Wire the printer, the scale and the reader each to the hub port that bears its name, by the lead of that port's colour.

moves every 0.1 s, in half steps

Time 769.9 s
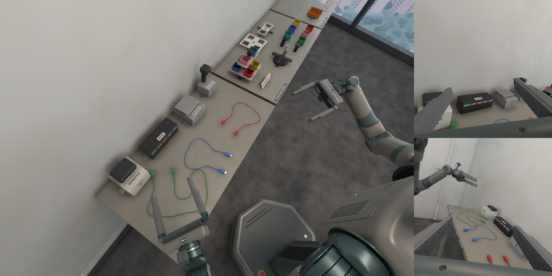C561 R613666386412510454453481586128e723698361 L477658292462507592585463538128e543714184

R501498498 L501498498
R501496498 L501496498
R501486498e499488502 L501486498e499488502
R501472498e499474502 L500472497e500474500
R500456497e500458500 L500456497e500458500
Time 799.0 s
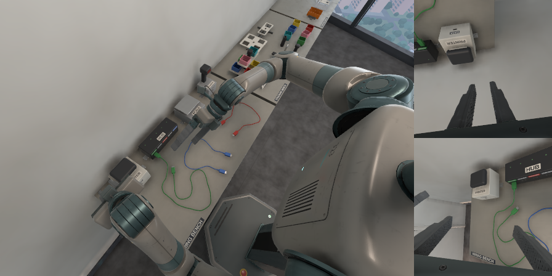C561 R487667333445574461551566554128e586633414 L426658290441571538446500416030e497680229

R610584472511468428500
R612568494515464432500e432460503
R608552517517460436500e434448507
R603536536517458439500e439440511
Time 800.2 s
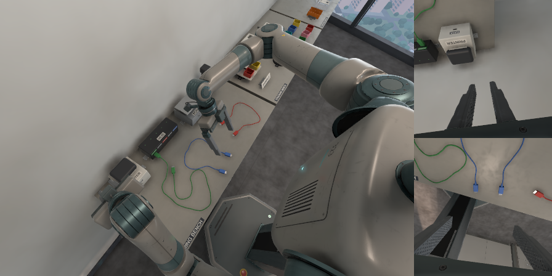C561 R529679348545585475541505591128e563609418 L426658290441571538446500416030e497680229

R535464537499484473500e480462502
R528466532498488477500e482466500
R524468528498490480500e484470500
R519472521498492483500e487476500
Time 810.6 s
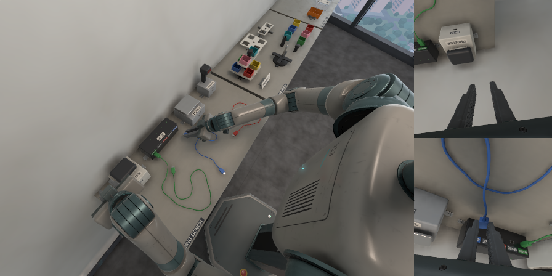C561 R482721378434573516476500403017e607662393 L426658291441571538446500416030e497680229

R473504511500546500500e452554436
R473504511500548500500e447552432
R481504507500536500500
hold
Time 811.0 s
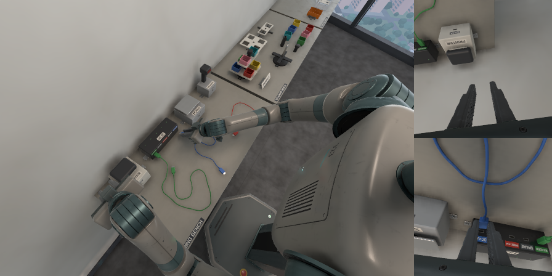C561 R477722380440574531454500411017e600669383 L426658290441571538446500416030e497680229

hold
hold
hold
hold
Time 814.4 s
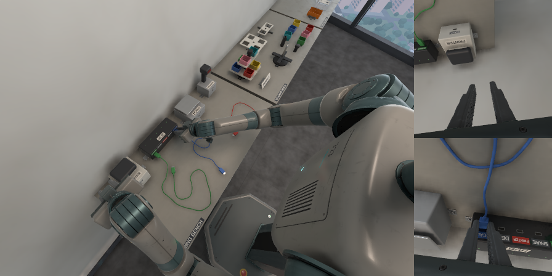C561 R469723384443573538445500417017e590672378 L425658291441571538446500416030e496680229

hold
hold
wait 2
R504498498500500500513
hold
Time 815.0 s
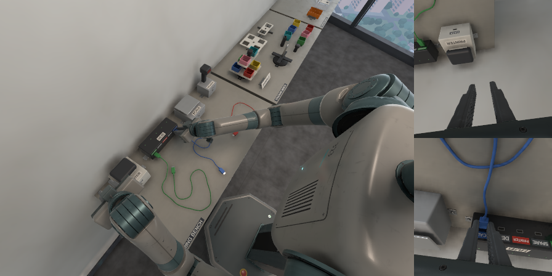C561 R469723384443573538445500417022e590672378 L426658290441571538446500416030e497680229

hold
hold
hold
hold
hold
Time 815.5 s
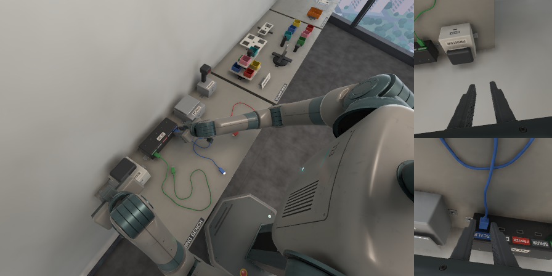C561 R469723384443573538445500417030e590672378 L426658290441571538446500416030e497680229

R508484494
R516472487
R527468481500498500500
R533474476500494500500
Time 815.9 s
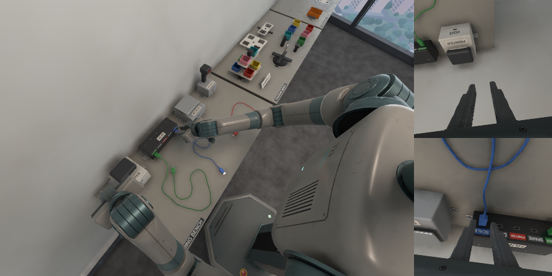C561 R472720382443573537445500416030e592672378 L426658290441571538446500416030e497680229

R535482474500484500500
R533490476500472500500
R532494474500462500500
R532494474500454500500
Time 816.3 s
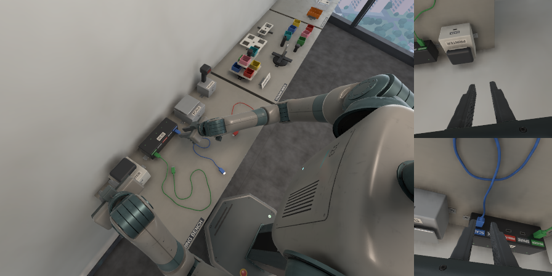C561 R477718378438573528459500409030e599670383 L426658290441571538446500416030e497680229

R532494472500452500500
R533494470500450500500
R534496469498450499500
R536496470498450499500e529434571
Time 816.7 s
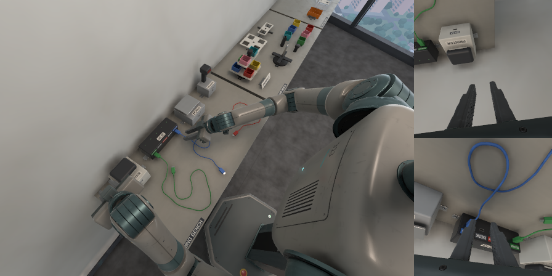C561 R481718374433573512482501402030e606662393 L426658290441571538446500416030e497680229

R534496471498450499500
R534496471500450500500
R533496470500448500500
R534496469500448500500
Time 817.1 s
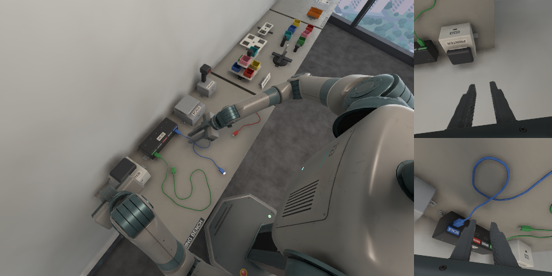C561 R487717368433574491514501401030e610651403 L426658291441571538446500416030e497680229

R534496469498448499500
R534496469498450499500
R533498470498450499500
R534498471500450500500
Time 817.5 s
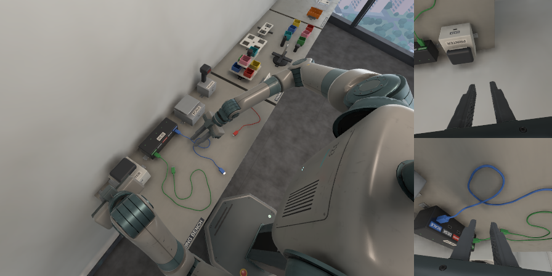C561 R493717363439574472542500409030e609640412 L426658291441571538446500416030e497680229

R536498470500450500500
R534498471500450500500
R533498470500450500500
R533498470500450500500
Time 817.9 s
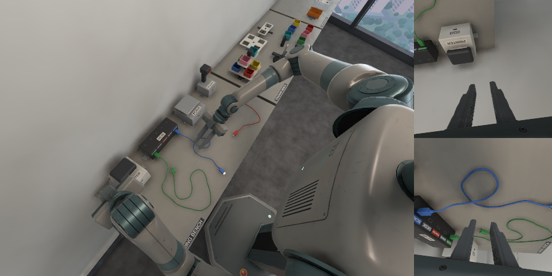C561 R498717359449574456565500424030e603629418 L426658291441571538446500416030e497680229

R534498469501450498500
R535498467500448500500
R535498467498448499500
R534498466498448499500
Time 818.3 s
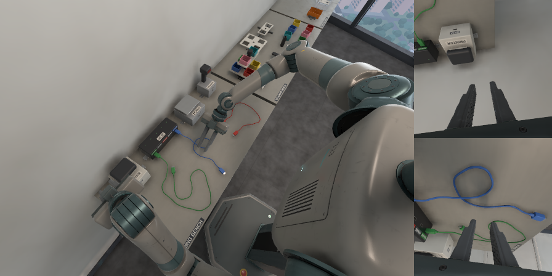C561 R504718355463574444584500446030e598626419 L426658291441571538446500416030e497680229

R534498466500450500500
R535498467500450500500
R534500469500450500500
R534500469500448500500
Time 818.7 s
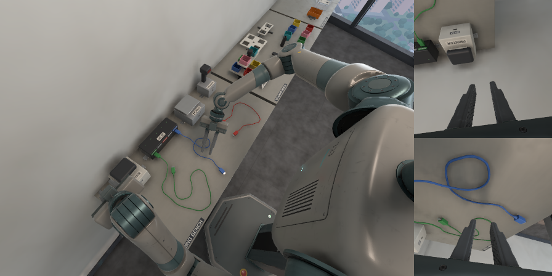C561 R509718349481574435596500472030e594628418 L426658291441571538446500416030e497680229

R533502470500450500500e452504492
R534500469501450498500
R536502470501450498500
R536500470501448498500
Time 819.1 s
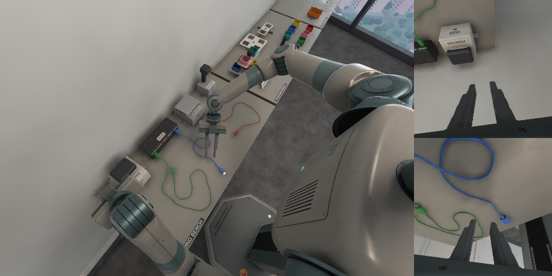C561 R515718345500574433600500500030e586628417 L426658291441571538446500416030e497680229

R536502470500450500500
R534502471500450500500
R534504471502450501500
R534504471502450501500
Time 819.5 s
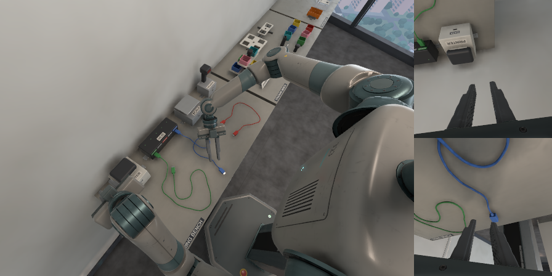C561 R520719340518574435596500528030e579630414 L426658291441571538446500416030e497680229

R534504471501450498500e437504479
R534506471501450498500
R532506472501450498500
R530508473500452500500
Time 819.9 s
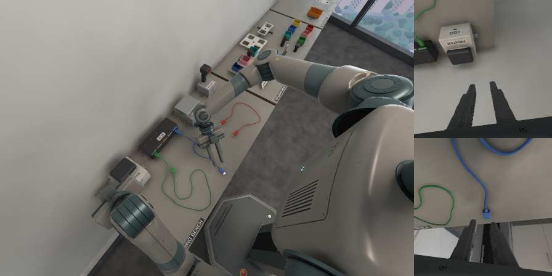C561 R525720336536574443584500554030e569631411 L426658290441571538446500416030e497680229

R526510478500458500500
R521510484500468500500
R513508490500480500500
hold
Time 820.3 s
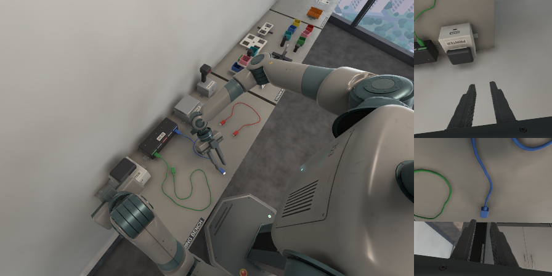C561 R528722333545574450574500567030e563633407 L426658290441571538446500416030e497680229

hold
hold
hold
R503506497
R505514494
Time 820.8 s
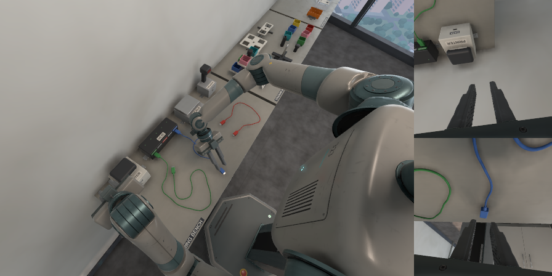C561 R528722333546574451573500568030e562633407 L426658290441571538446500416030e497680229

R508528491
R509538489502502501500
R509538489
R508532491e495514488
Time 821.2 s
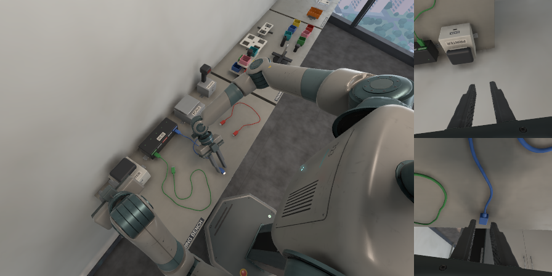C561 R530728332545574451574500567030e562636405 L426658290441571538446500416030e497680229

R505522494
R504512495500500500500
hold
hold
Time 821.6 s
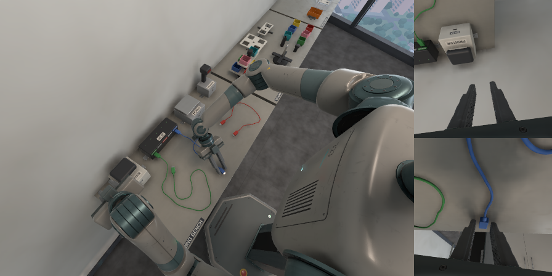C561 R530730331545574450574500567030e562637404 L426658290441571538446500416030e497680229

hold
R502498501500500500470
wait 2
R501498498
hold
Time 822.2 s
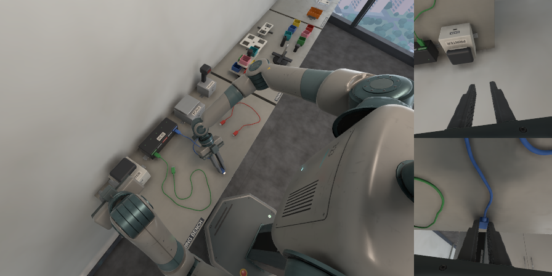C561 R530730331545574450574500567017e562637404 L426658290441571538446500416030e497680229

hold
R501488498
R501478498
R499470504500506500500
R498468512500512500500
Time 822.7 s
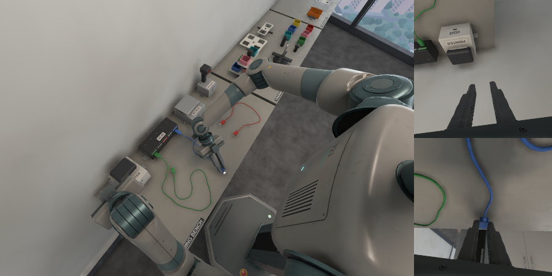C561 R530728332545574450574500567017e563636405 L426658290441571538446500416030e497680229

R495472522500526500500
R494476532500536500500
R492480538500544500500
R491482542500548500500
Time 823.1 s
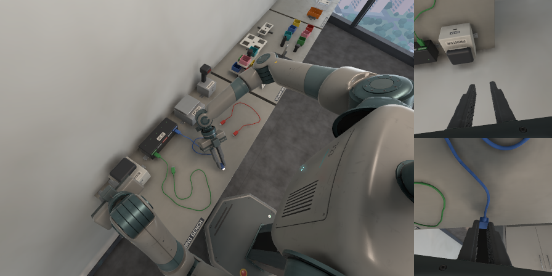C561 R529724336536574444585500553017e571633410 L426658290441571538446500416030e497680229

R490486544500550500500e576480534
R490488544499552502500e575480532
R488490545499552502500
R490490546500552500500
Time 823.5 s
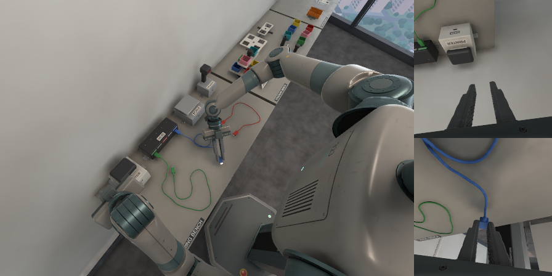C561 R527722343518574436596500527017e583630415 L426658290441571538446500416030e497680229

R490490546500552500500
R488492545500552500500
R488494545500552500500
R487494547499552502500
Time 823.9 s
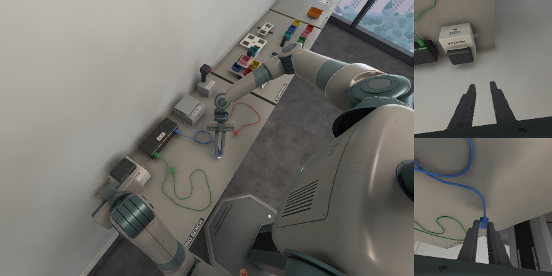C561 R525721351499574433600500498017e596627418 L426658291441571538446500416030e497680229

R490494546500552500500
R490494546500552500500e560480509
R488494545500550500500e556480508
R488496545500550500500e552480507
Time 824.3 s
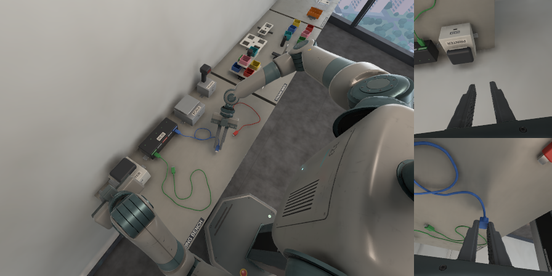C561 R523720359480574436595500469017e606624420 L426658291441571538446500416030e497680229

R487496547499550502500e549482504
R488496545500552500500e547482503
R488496545500552500500e541482503
R488496545502552501500
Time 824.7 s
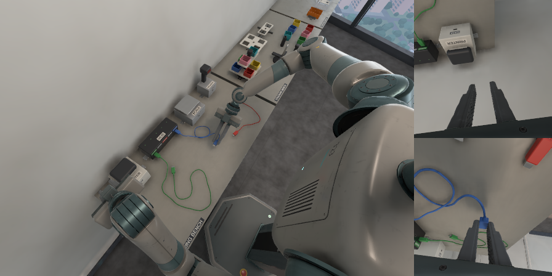C561 R521720367462574445582499443017e614621421 L426658291441571538446500416030e497680229

R486496545502552501500
R486496545502552501500
R487496544499552502500
R487496544499550502500e533506491
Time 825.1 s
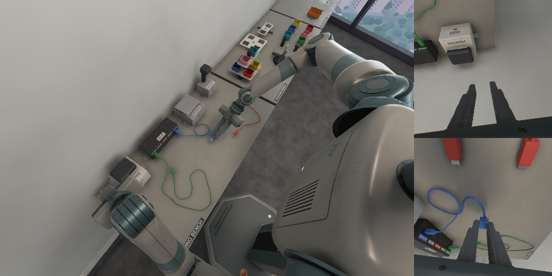C561 R519720375448574459562500422017e619618421 L426658291441571538446500416030e497680229

R488496542499550502500e547524482
R487498544500552500500
R488498545500552500500
R486498548502554501500
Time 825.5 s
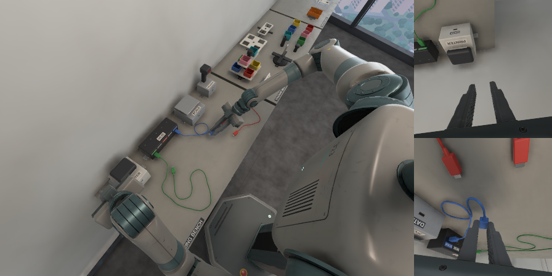C561 R517720382438574474538499408017e627623418 L426658291441571538446500416030e497680229

R485498550502554501500
R486500548502554501500
R487500549502554501500
R487500549502554501500
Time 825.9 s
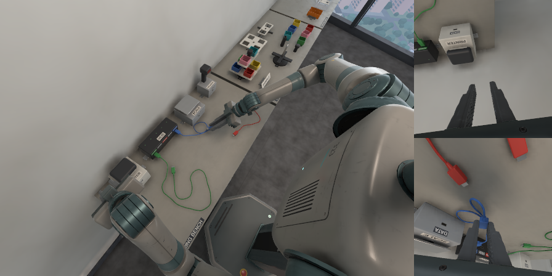C561 R514721390433574493509499400017e634634410 L426658291441571538446500416030e497680229

R486500548502554501500
R486502548502552501500
R486502545502552501500
R486504545502552501500
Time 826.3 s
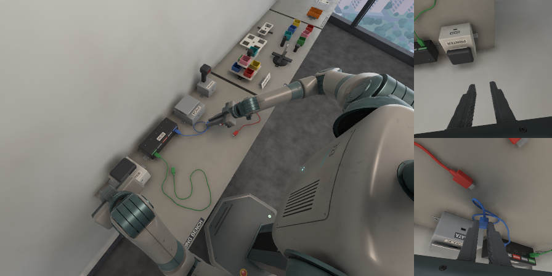C561 R512721398434574513480500402017e636644402 L426658291441571538446500416030e497680229

R484504544502552501500
R484506541502550501500
R486506533500544500500
R488508524500534500500
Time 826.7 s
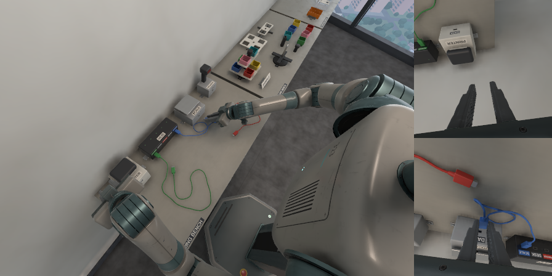C561 R509722405440574531454499411017e632655394 L426658291441571538446500416030e497680229

R491504514500522500500
hold
R500498500503504500500
hold
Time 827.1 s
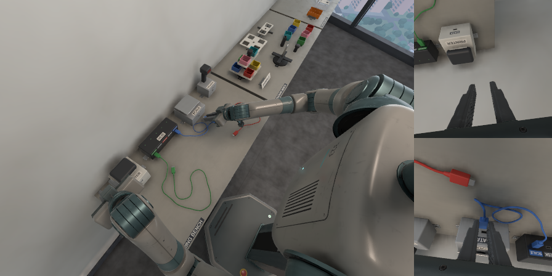C561 R508723407443574537445500416017e630659390 L426658291441571538446500416030e497680229

hold
R500498497
R497498495
R492498491498500499500
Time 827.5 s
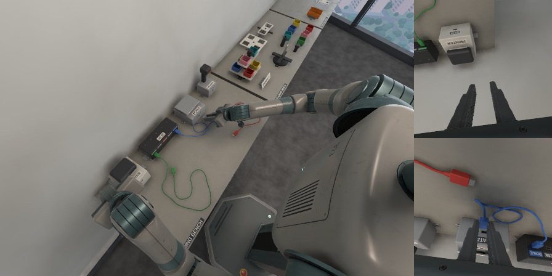C561 R508723407443574537446500416017e630660390 L426658291441571538446500416030e497680229

R489498491498502499500
R487498497
R486498504
R485496508
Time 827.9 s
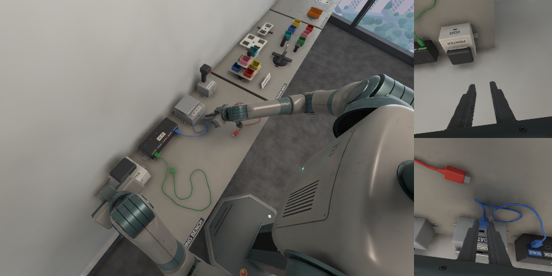C561 R506723406444574537445500417017e627661390 L426658291441571538446500416030e497680229

R484498510
R485498508
R484498507
R482496509
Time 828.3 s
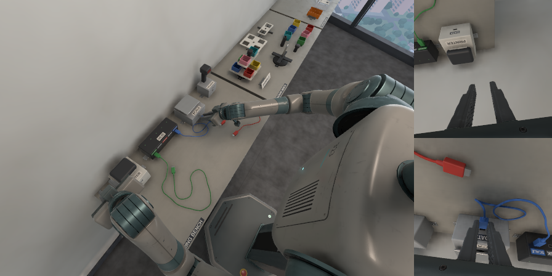C561 R503723408444574537445500417017e625661390 L426658291441571538446500416030e497680229

R485498508
R491498505
hold
hold
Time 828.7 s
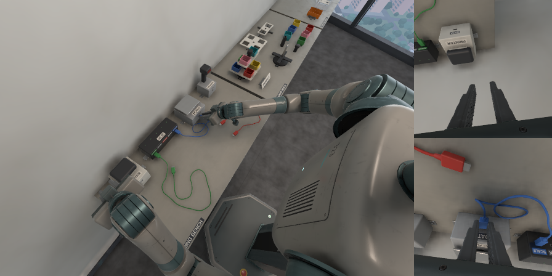C561 R502723409444575537445500417017e623661391 L426658290441571538446500416030e497680229

hold
R492496504503500503500
R486498507
R480498512503500505500
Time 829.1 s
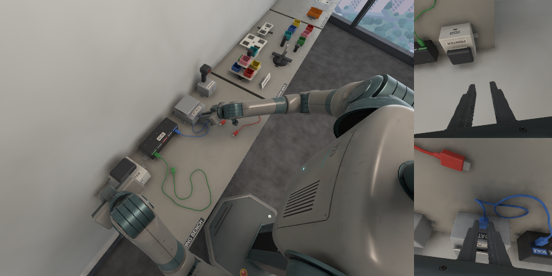C561 R501723409444574537445500417017e623662390 L426658290441571538446500416030e497680229

R477498515505500507500
hold
hold
hold
hold
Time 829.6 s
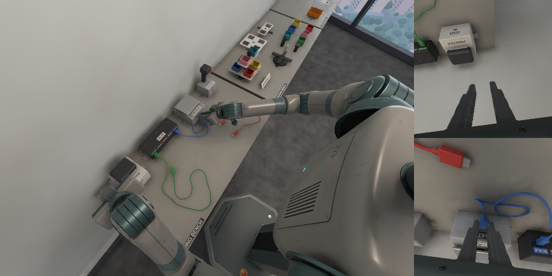C561 R500723410444573538445500417017e622662390 L426658290441571538446500416030e497680229

R492496506502500504500e496496505
R497496503500500503500
R500496500500500500500
R503496497
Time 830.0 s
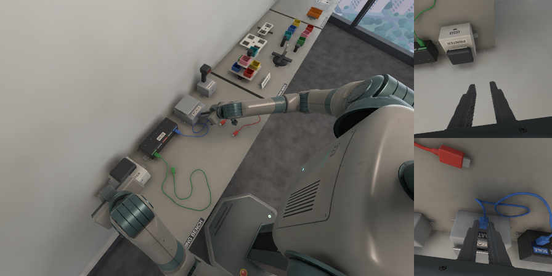C561 R500723410444574537445500417017e622661391 L426658291441571538446500416030e497680229

R503496497
R503496497
hold
hold
R503496497500500500513
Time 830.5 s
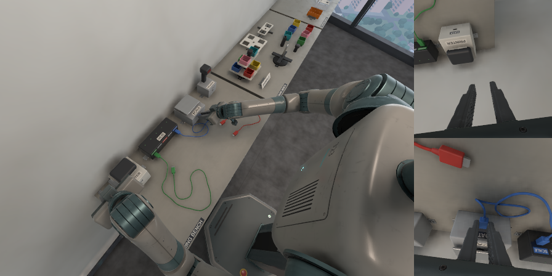C561 R500723410444574538445500417017e622661391 L426658291441571538446500416030e497680229

hold
hold
hold
hold
